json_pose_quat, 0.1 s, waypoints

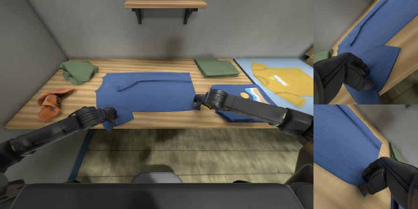R 513 -239 13, 1 0 -100, 100 0 1, 19, tips 12 23 105, 17 55 105, 3 55 105, -10 55 102, -24 54 92. L 420 236 13, 0 0 -100, -100 0 0, 23, tips 12 -20 105, 17 -56 105, 3 -56 105, -10 -51 102, -24 -53 91. Base. Head 0 52. Camera 126 0 523, 61 0 -79, 0 -100 0
{"right": {"position": [0.513, -0.239, 0.013], "rotation": [0.003, 0.706, 0.709, 0.002], "gripper": 0.019, "thumb": [0.012, 0.023, 0.105], "index": [0.017, 0.055, 0.105], "middle": [0.003, 0.055, 0.105], "ring": [-0.010, 0.055, 0.102], "little": [-0.024, 0.054, 0.092]}, "left": {"position": [0.420, 0.236, 0.013], "rotation": [0.001, -0.708, 0.706, 0.000], "gripper": 0.023, "thumb": [0.012, -0.020, 0.105], "index": [0.017, -0.056, 0.105], "middle": [0.003, -0.056, 0.105], "ring": [-0.010, -0.051, 0.102], "little": [-0.024, -0.053, 0.091]}, "base": [0.000, 0.000, 0.000], "head": [-0.001, 0.909]}

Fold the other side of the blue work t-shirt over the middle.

{"right": {"position": [0.516, -0.239, 0.010], "rotation": [0.003, 0.706, 0.708, 0.002], "gripper": 0.011, "thumb": [0.012, 0.028, 0.105], "index": [0.017, 0.050, 0.105], "middle": [0.003, 0.051, 0.106], "ring": [-0.010, 0.051, 0.102], "little": [-0.023, 0.049, 0.092]}, "left": {"position": [0.424, 0.236, 0.011], "rotation": [0.000, -0.708, 0.706, 0.001], "gripper": 0.014, "thumb": [0.013, -0.025, 0.105], "index": [0.017, -0.051, 0.105], "middle": [0.003, -0.052, 0.105], "ring": [-0.010, -0.045, 0.102], "little": [-0.024, -0.048, 0.091]}}
